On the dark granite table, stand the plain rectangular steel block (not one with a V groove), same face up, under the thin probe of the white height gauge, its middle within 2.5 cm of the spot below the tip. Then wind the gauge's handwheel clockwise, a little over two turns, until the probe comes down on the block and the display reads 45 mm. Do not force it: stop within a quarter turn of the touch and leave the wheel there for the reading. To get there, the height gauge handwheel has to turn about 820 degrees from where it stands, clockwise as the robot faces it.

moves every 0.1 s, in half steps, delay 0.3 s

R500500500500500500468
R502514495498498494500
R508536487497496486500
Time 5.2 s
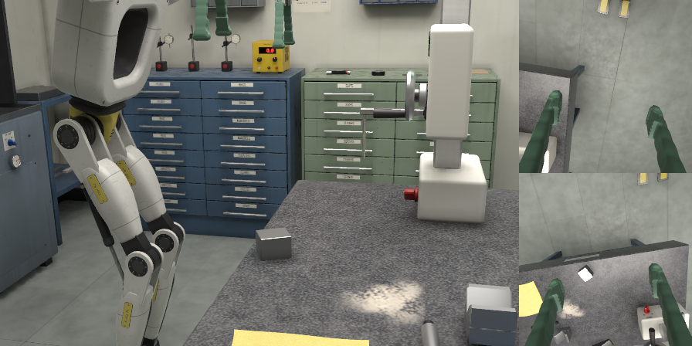C515 R477518577500600500525500597124e407416595 L517533706500600500525500597124e508445776

R510562475498494475500
R514580468495494468500
R515590465494494464500
R518590466493492462500
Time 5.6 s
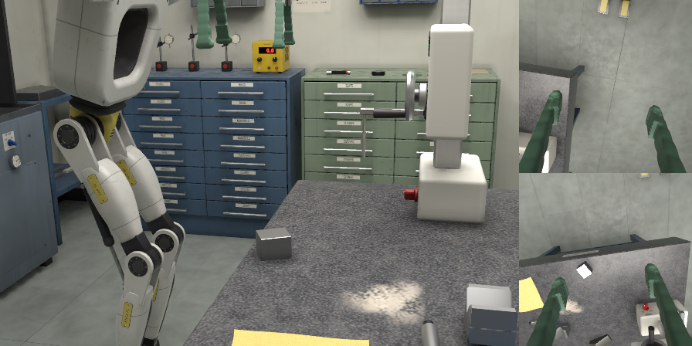C515 R478523575507600499523500597108e405419593 L517533706500600500525500597124e508445776

R518590466495492461500
R518588466495492461500
R517582464493492462500e425618467
R517576464493492462500e429618478
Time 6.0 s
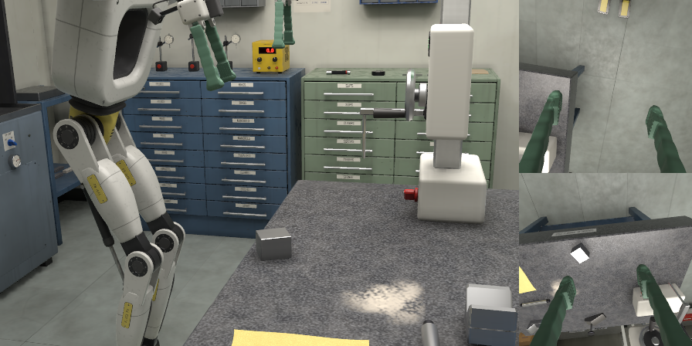C515 R481540568529596496518498598092e391436580 L517533706500600500525500597124e508445776

R518572468494492464500e443600488
R519570470494492464500e469572496
R518566468494492470500e480572497
R517568462495490480500e481608500
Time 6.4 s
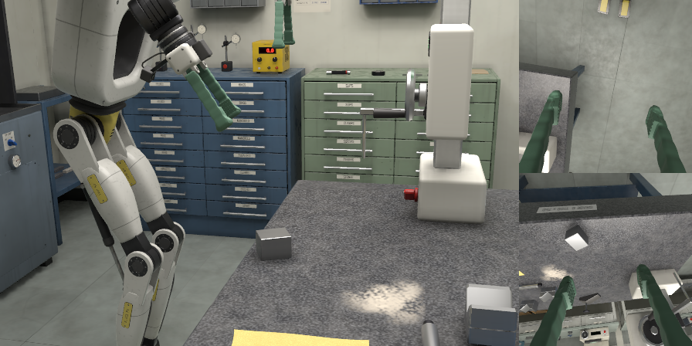C515 R485560560556583496511498599092e375460572 L517533706500600500525500597124e508445776

R517568458497486491500e489632506
R515570457499486496500e505638515
R513570459499486498500e527616516
R518560462498486501500e546590516
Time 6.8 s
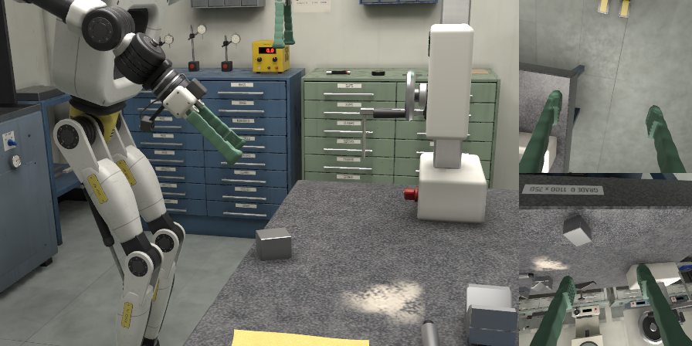C515 R489574553570571498503500600092e370480572 L517533706500600500525500597124e508445776

R512564468499486503500
R515548465500488500500
R513548466500488500500
R512544468498488501500
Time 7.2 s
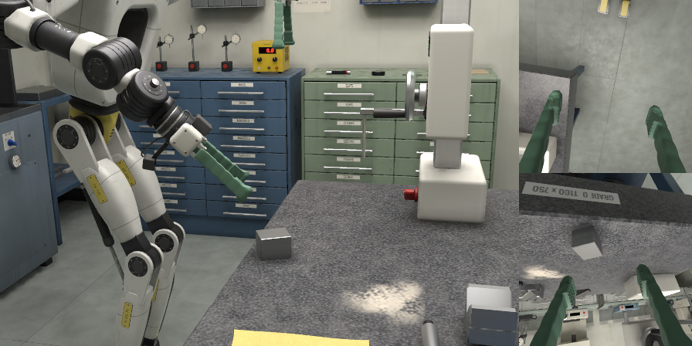C515 R492589544570571507491500600092e375505575 L517534706500600500525500597124e508446776

R510540473499490503500
R507530478499494503500
R506514487
R500504494498500501500
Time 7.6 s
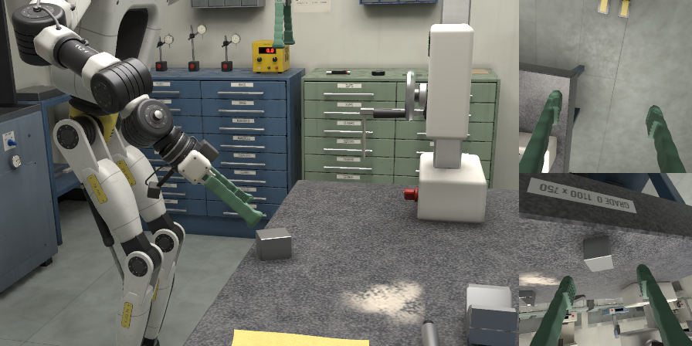C515 R495598538570570513482500598092e391514577 L517533706500600500525500597124e508445776

hold
R497500499500500500500
hold
hold
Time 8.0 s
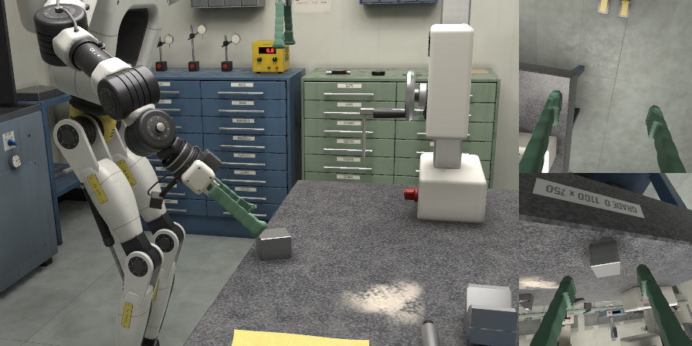C515 R496602535569571515479500598092e401515579 L517533706500600500525500597124e508445776

R517516505
R530532508
R540544511
R541546509500500500470
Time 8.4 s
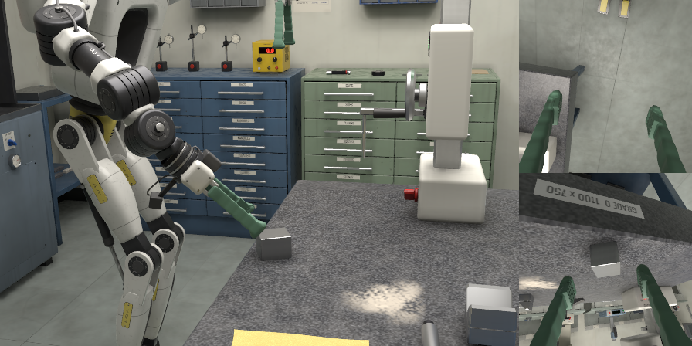C515 R496602535569571515479500598092e401515579 L517533706500600500525500597124e508445776

R539540508
R533528503498502501500
R517516500
hold
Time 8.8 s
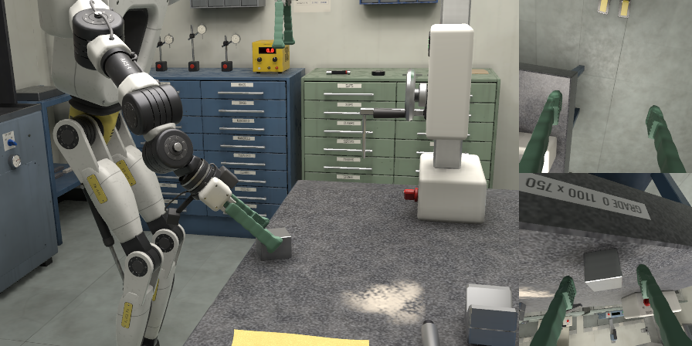C515 R503610537569570516478499598092e417518584 L517533706500600500525500597124e508445776

hold
R500502500500500500460
R501502502500500500460
R503500501500500500460
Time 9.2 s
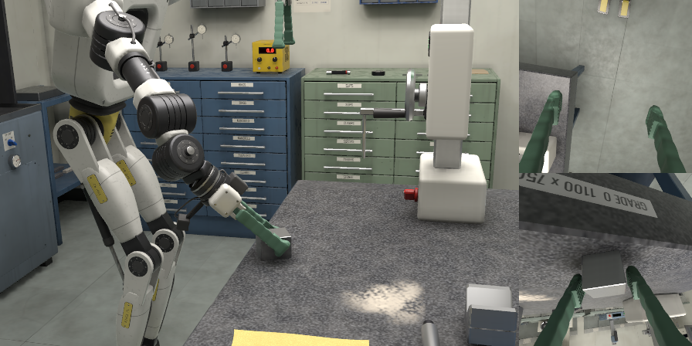C515 R508614538569571515479500598062e426519589 L517533706500600500525500597124e508445776

R502500499500500500490
R502498499500500500490
R500492500500500500490
R500482500e474488481
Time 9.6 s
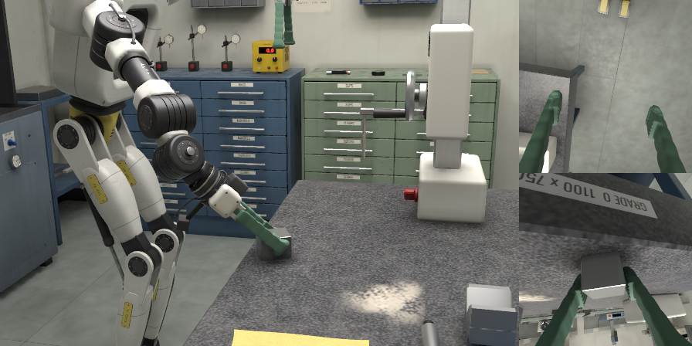C515 R508614538569571515479500598049e426520589 L517533706500600500525500597124e508445776

R500470500e456482471
R499462498e455482473
R496466499e473488484
Re489496493
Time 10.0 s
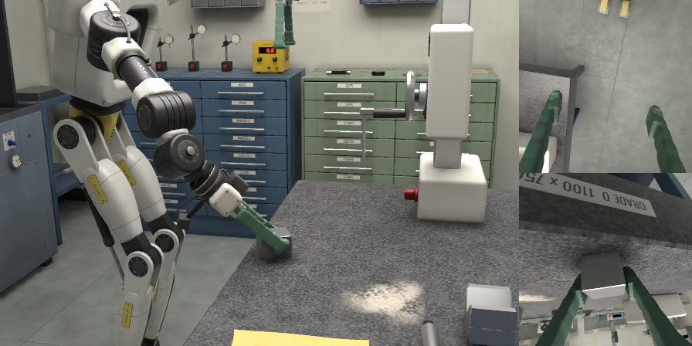C515 R508614538569571515479500598049e424519588 L518534706500600500525500597124e508446776

hold
hold
hold
hold
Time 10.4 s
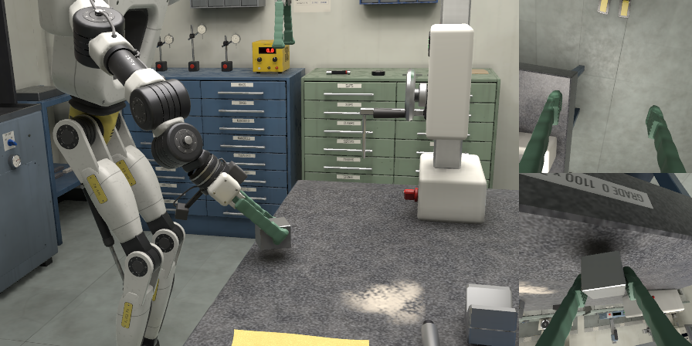C515 R507609538569571515479500598049e418517584 L517533706500600500525500597124e508445776

R499492503
R499492503
hold
hold
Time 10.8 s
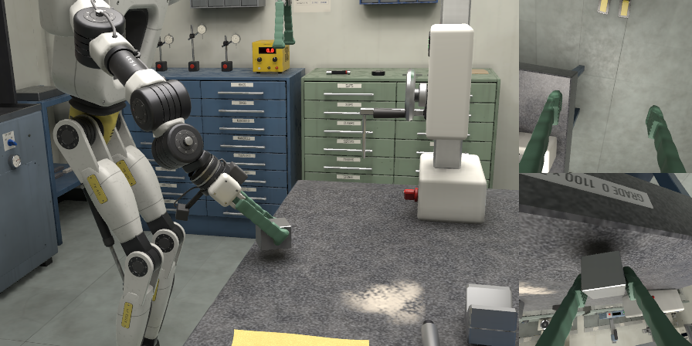C515 R508609538569571515479500598049e418517584 L517533706500600500525500597124e508445776

hold
R514494521500504500500
R528494543500508500500e443520488
R540494560500510500500e439522494
R548490570499512498500e453524498
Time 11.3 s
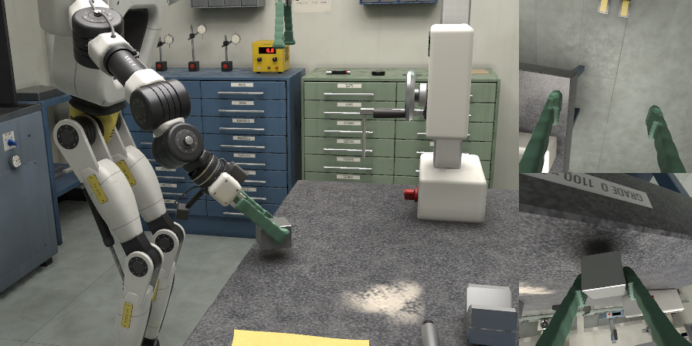C515 R508609538569571515479500598049e417517584 L517534706500600500525500597124e508445776

R554492581499512498500e468528505
R558492586499512498500e485528512
R558492588501514497500e499528515
R558492588501514497500e510530518
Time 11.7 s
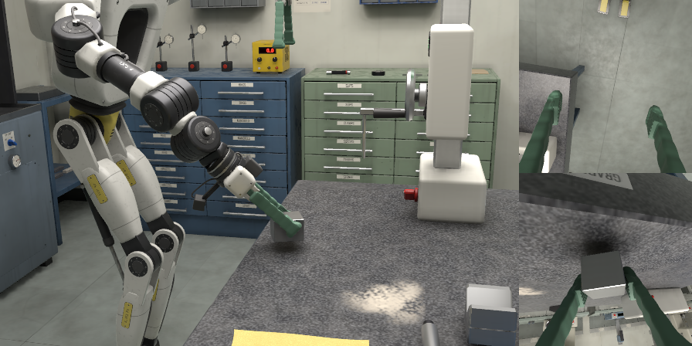C515 R516609550569571510486500599049e406522583 L517533706500600500525500597124e508445776

R558494588500514500500e521530522
R559494585500514500500e531530527
R559492585501514497500e536530530
R558496588501514497500e540532535
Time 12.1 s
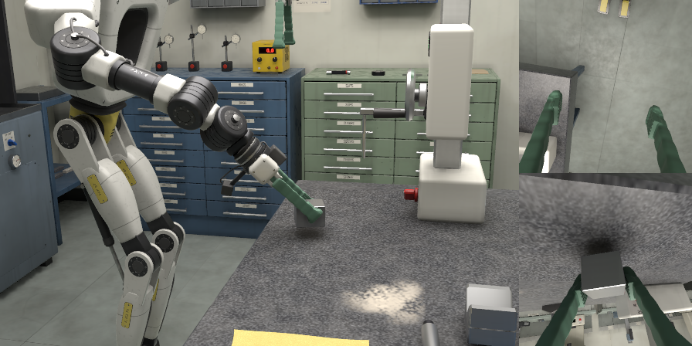C515 R529609568570571502497500600049e405528587 L517534706500600500525500597124e508445776

R558494588499514498500e546532541
R559490585500514500500e552528545
R559492585500514500500e555526549
R558496586500514500500e557524554
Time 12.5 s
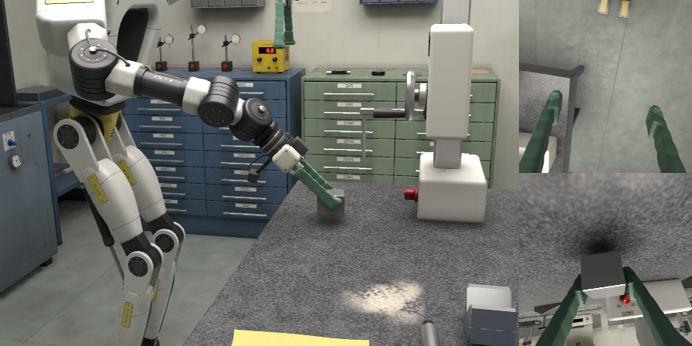C515 R542609586570571494508500600049e413535594 L517534706500600500525500597124e508445776

R550496576499512498500e551518550
R539494558499512498500e542512542
R525504540e530510532
R516510526e521506522
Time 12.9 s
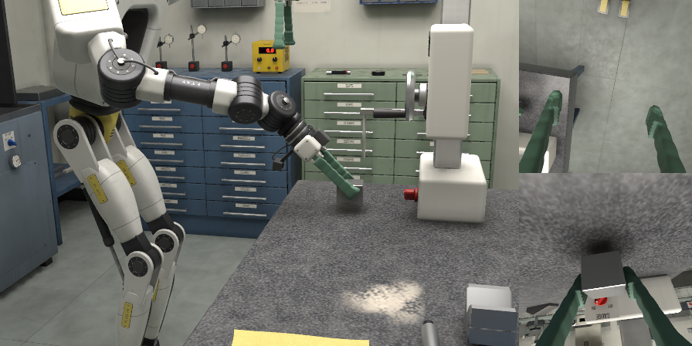C515 R554609602569571487518500598049e425541605 L517534706500600500525500597124e508445776

R507516514502500499500e512504515
R503522508502500499529e508504510
R499516503
hold
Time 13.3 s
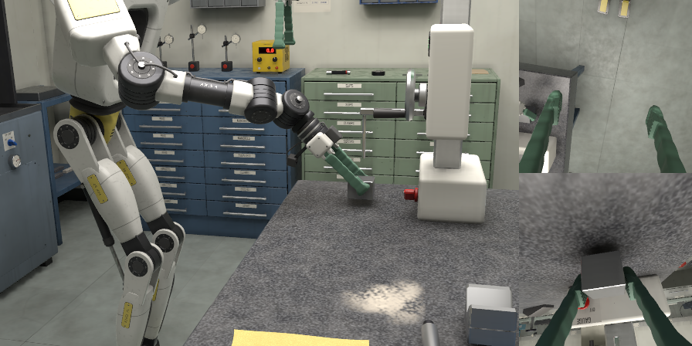C515 R562611614568571482524501597049e432543613 L517534706500600500525500597124e508445776

hold
hold
hold
hold
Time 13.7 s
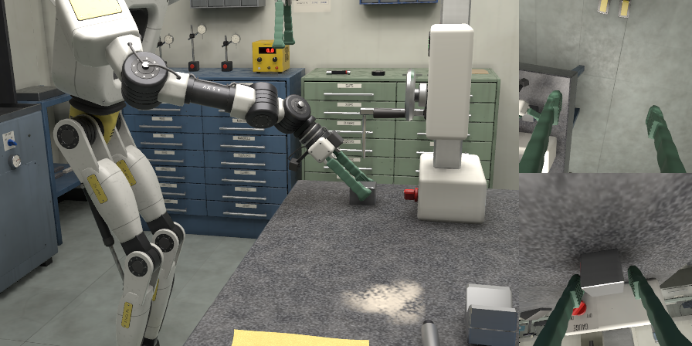C515 R563613615569570483525500597067e434544614 L517533706500600500525500597124e508445776

hold
hold
R500500500
hold
R502502499
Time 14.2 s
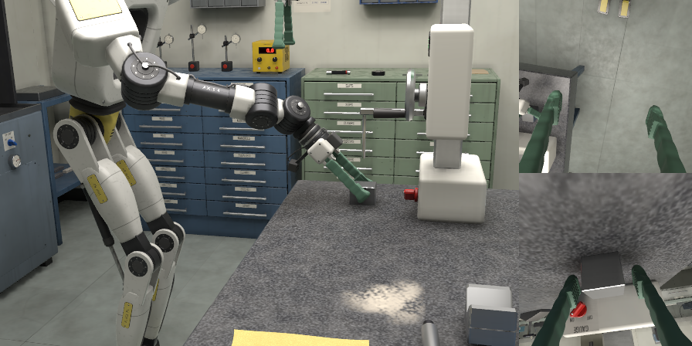C515 R563614615569571483524500597078e433544614 L517534706500600500525500597124e508445776

R502502499
hold
hold
R480484505499500498500
R461466509499500496500
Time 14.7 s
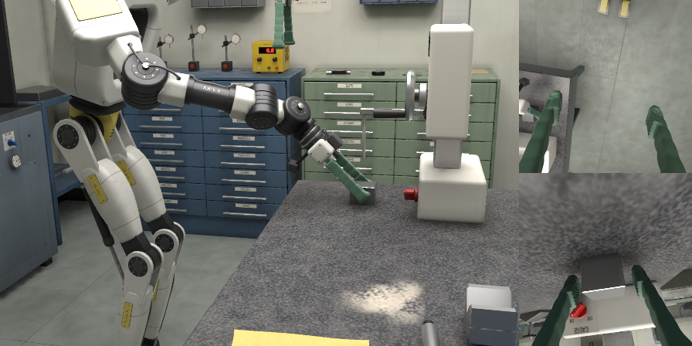C515 R563614615569571483524500597078e434544615 L517534706500600500525500597124e508445776

R446448502498500494500
R442434493497500491460
R455428467497500484460
R469428443495500480460
